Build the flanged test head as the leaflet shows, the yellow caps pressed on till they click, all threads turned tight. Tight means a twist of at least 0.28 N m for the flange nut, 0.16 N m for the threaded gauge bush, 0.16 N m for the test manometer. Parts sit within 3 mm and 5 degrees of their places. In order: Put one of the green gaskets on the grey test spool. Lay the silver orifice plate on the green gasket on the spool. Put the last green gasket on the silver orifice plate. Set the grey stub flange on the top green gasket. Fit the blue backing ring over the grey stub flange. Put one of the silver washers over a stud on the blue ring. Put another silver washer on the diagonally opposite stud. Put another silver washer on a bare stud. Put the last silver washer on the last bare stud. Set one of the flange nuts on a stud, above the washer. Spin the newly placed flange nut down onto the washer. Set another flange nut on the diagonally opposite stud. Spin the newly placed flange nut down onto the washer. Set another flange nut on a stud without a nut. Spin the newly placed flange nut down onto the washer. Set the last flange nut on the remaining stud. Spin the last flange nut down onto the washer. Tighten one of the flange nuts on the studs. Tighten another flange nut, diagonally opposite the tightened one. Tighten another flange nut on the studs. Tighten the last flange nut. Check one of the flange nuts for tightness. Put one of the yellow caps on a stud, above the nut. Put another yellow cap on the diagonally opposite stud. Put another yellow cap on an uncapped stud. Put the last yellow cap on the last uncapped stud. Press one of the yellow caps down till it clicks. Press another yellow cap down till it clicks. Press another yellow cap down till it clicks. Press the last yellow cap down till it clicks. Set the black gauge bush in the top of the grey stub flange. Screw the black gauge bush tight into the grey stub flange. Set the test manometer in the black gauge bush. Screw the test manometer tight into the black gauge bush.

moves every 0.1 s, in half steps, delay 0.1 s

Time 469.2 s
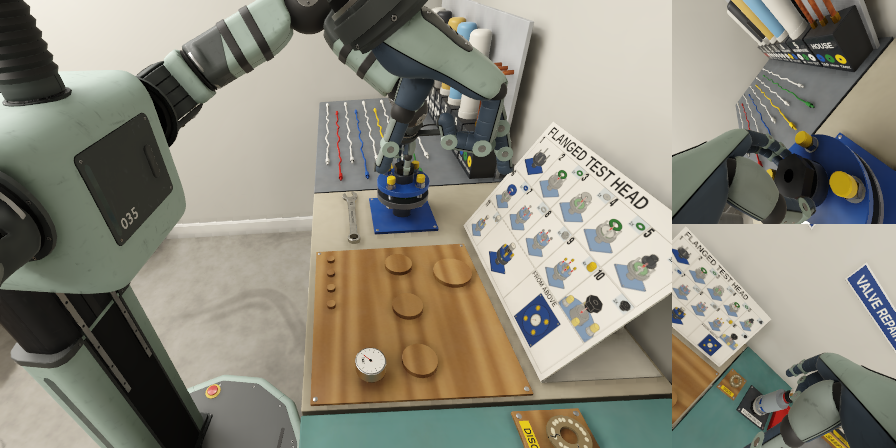C536 R519536321499600500599501488061t513489603i513589604m505537562r491534556e443487282 L534608455500600500502500400045t512489604i520432605m505431605r492466555e485516432

Lt500500501i500505500m500501500
Lt500499500i500501500m500501500
Lt501489499i500504500m500505499r500500499
Lt502479496i499508499m500510498r500500497
L498498499500506500500t502473493i499512497m500513496
L497498501500542500500
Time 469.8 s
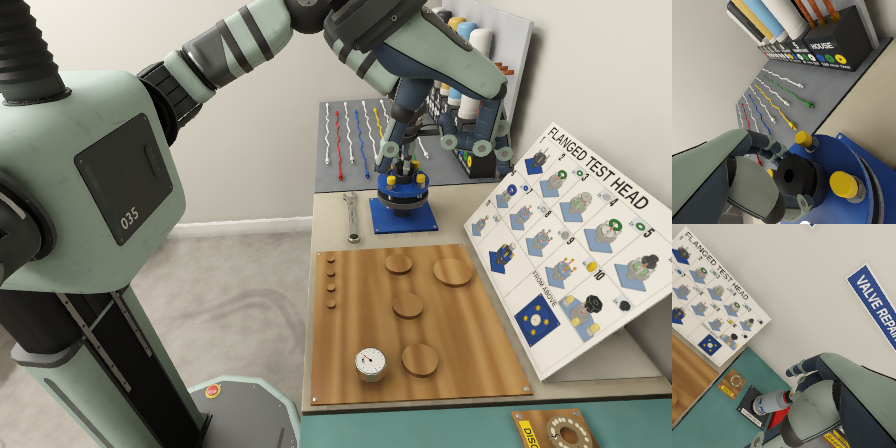C536 R519536321499600500599501488061t513489603i513589604m505537562r491534556e443487282 L534608455500600500500500400039t512486604i520435605m505434605r492466553e485516432

L497498501501582498500t503474493i498515497m500514496r500500498
L497498501501602498500r500500498
L496498500500606500500r500500498e439472583
L496498499500606500500r500500498
L496498499500606500500
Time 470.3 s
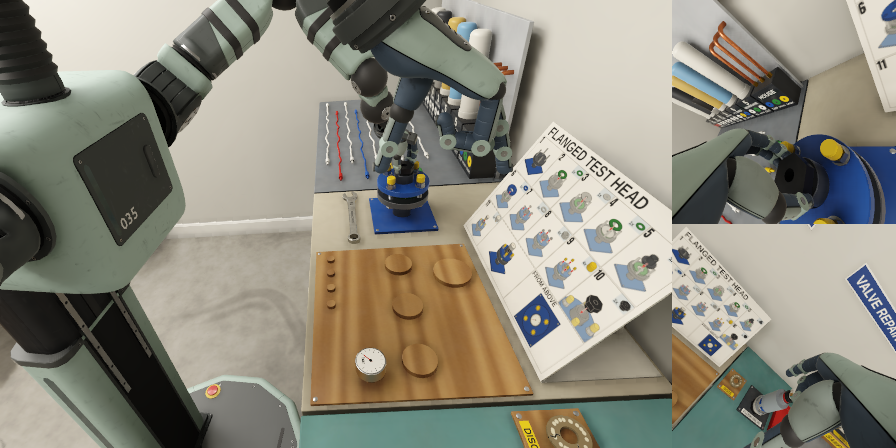C536 R519536321499600500599501488061t513489603i513589604m505537562r491534556e443487282 L534608456500600500423500436038t514486604i520436605m505435605r492466550e470508451

L496498499501606498500t501474493r500500498
L496498499501608498500
L496498499500608500500
L496498499500608500500r500499499
L496498499500608500500
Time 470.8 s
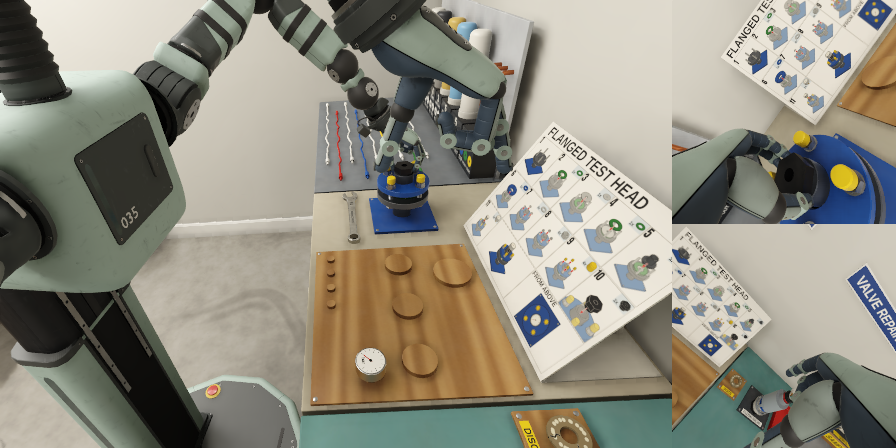C536 R519536321499600500599501488061t513489603i513589604m505537562r491534556e443487282 L534609456500600500404500528038t513485604i520435605m505435605r492466548e458512466

L496496499500608500500
L496496499501608498500
L497498497501608498500t501475493r500499499
L497496497500608500500
L496498499500600500500
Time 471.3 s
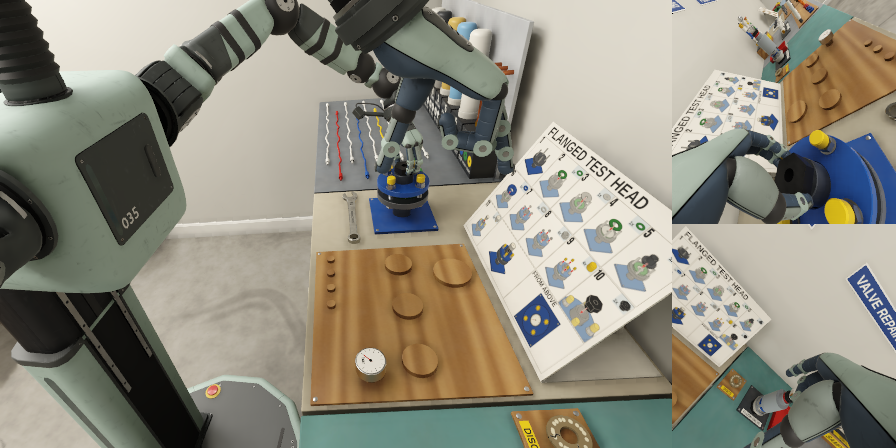C536 R519536321499600500599501488061t513489603i513589604m505537562r491534556e443487282 L534609456500600500471500596038t513486604i520435605m505435605r492464547e470525463

L496498499500562500500
L494496500500522500500
hold
hold
Lt501481496i499511498m500511498
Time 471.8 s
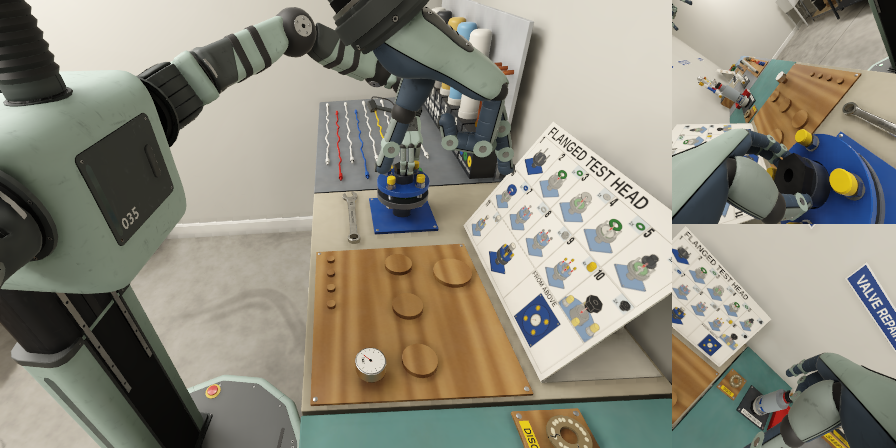C536 R519536321499600500599501488061t513489603i513589604m505537562r491534556e443487282 L534609456501600500499500600038t512485604i520435605m505434605r492464547e474531461

Lt500493499i500504499m500504499
Lt500501500i500499500m500500499
L496498499m500499500
Lt500501500i500499500
Lm500499500
Lt500503500i500497500m500498500
Lt501508500i500494500m501494500r500501502
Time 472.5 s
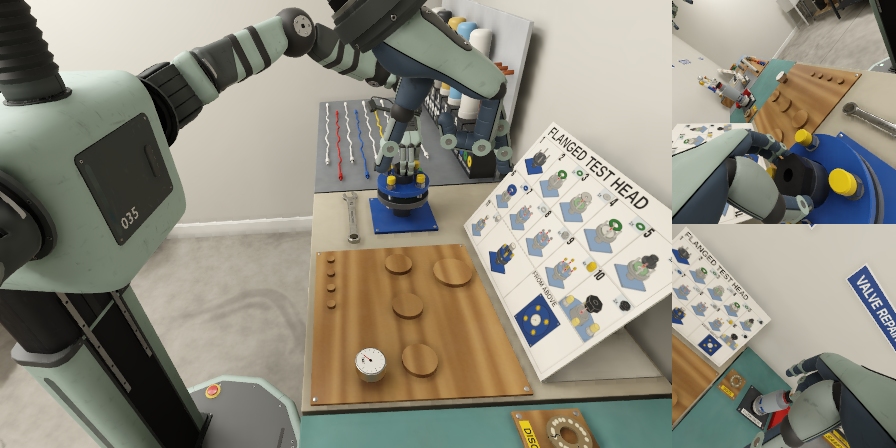C536 R519536321499600500599501488061t513489603i513589604m505537562r491534556e443487282 L534609456500600500498500600043t512488604i520432605m504431606r492464547e474532461

Lt501508500i500492500m501491500r500501504
Li500495500m501494500r500501505
Lt500502500i500499500m501499500r500501505
Lr500501504
L497496497502494501500m500502500r500501503
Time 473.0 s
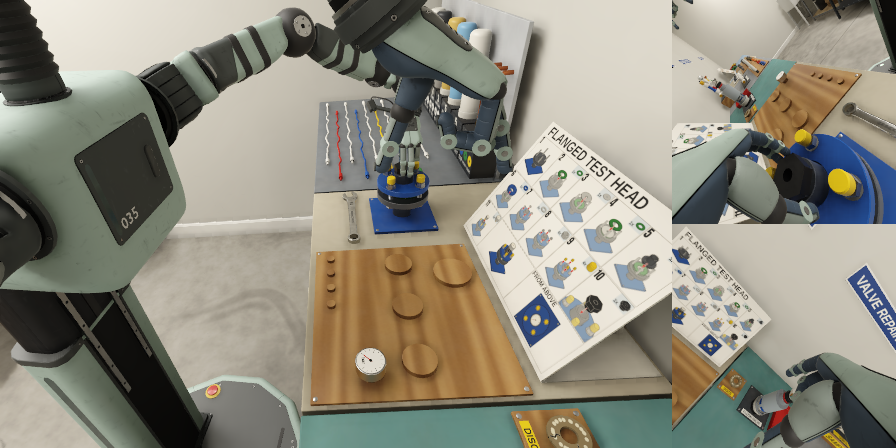C536 R519536321499600500599501488061t513489603i513589604m505537562r491534556e443487282 L534609456500600500498500600057t512495604i520426605m506425606r492466553e474532461

L497496497500458500500
L497496497500416500500r500500501
L494496498500396500500e441436528
L494496500500394500500
L494498498500394500500
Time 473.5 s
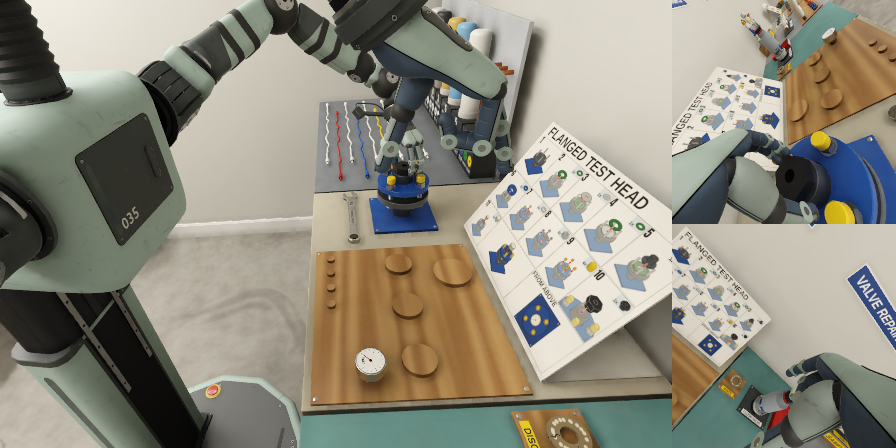C536 R519536321499600500599501488061t513489603i513589604m505537562r491534556e443487282 L534608456500600499434500575056t512495604i520427605m505426606r492466555e463518466

L497500497500394500500
L499500497503394499500
L501498498502394501500
L499496497500396500500
L499498497501394498500
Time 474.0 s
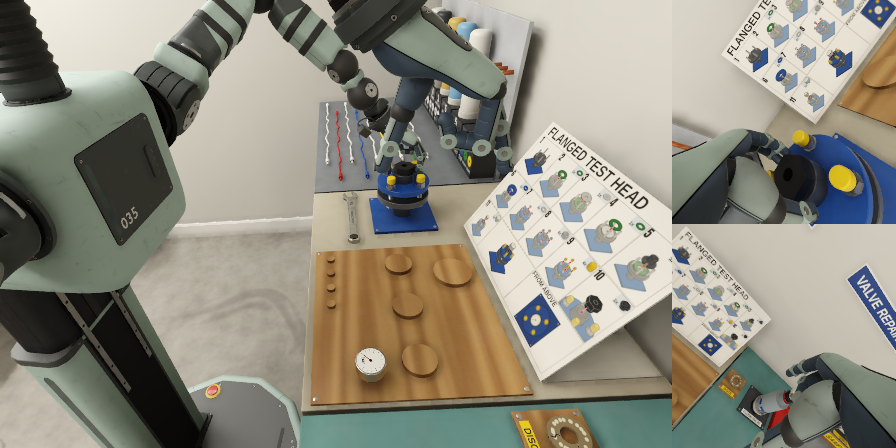C536 R519536321499600500599501488061t513489603i513589604m505537562r491534556e443487282 L534609456499600499403499477056t512495604i520427605m505426606r492466555e460509462

L501498498503394499500
L501496498500394500500
L501496498500392500500
L500498500500392500500
L500500500500394500500
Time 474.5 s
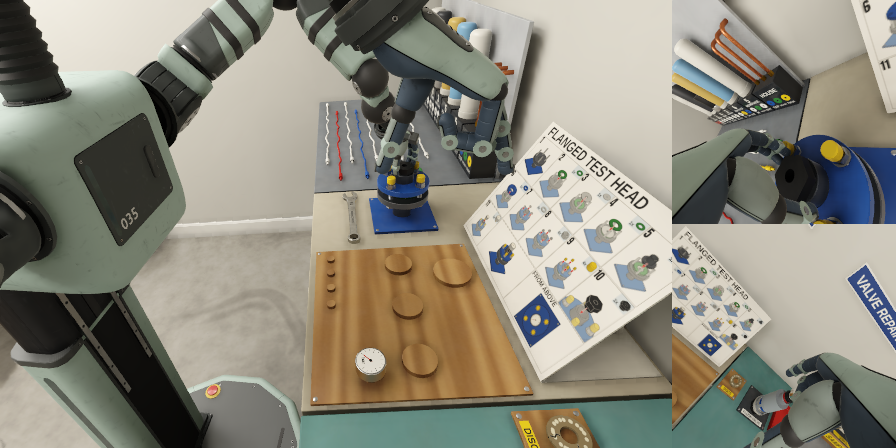C536 R519536321499600500599501488061t513489603i513589604m505537562r491534556e443487282 L534608456500600500455500411056t512495604i520427605m505426606r492466555e478510440

L498498499500400500500
L497498497500436500500
L497498497500476500500
hold
Lt501498500i500501500m500502500
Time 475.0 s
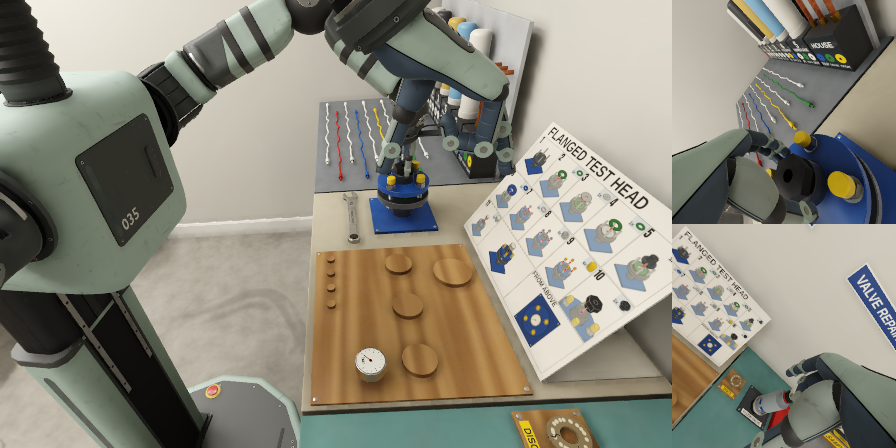C536 R519536321499600500599501488061t513489603i513589604m505537562r491534556e443487282 L534608455500600499502499400056t512495604i520427605m505426606r492466555e485516431

Lt501495500i500505500m500505500
hold
Lt500495500i500505500m500505500
Lt500495500i500505500m500505500
Li500505500m500506500
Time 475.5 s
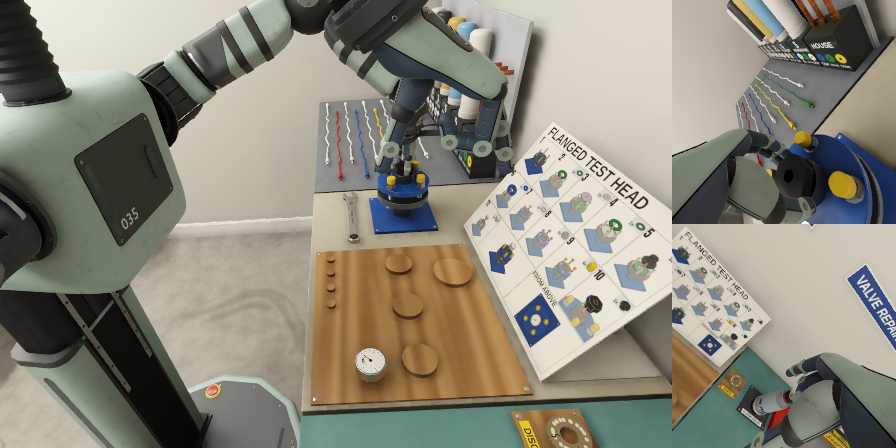C536 R519536321499600500599501488061t513489603i513589604m505537562r491534556e443487282 L534608455500600500502500400044t513489604i520433605m505431606r492466555e485517431

Lt500496500i500505500m500500499
Lt500501500i500501500m500501499
Lt500490499i499504499m500505498
Lt501481497i499509499m500511498r500500498
L498498499501506498500t502473494i499513498m500514497
L497498501503544499500t502475494r500500497e482482529
L497498501500584500500t503474493i498514497m500514496
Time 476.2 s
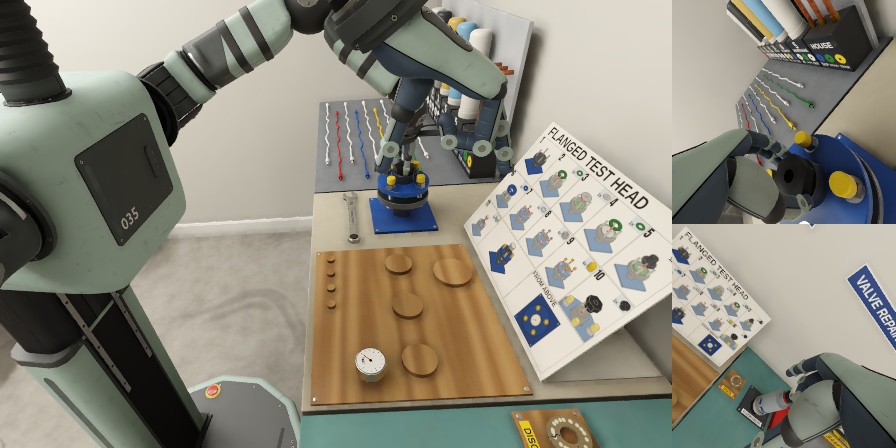C536 R519536321499600500599501488061t513489603i513589604m505537562r491534556e443487282 L534608455500600500496500400039t512486604i520436605m505434605r492466553e484515434

L497498501500602500500m500514497r500500498
L496498500500604500500r500500498
L496500499500606500500t501481496i499510498m500510498r500500498
L496500499500606500500r500500498
L496500499500606500500t500478495i499512498m500511497r500500498
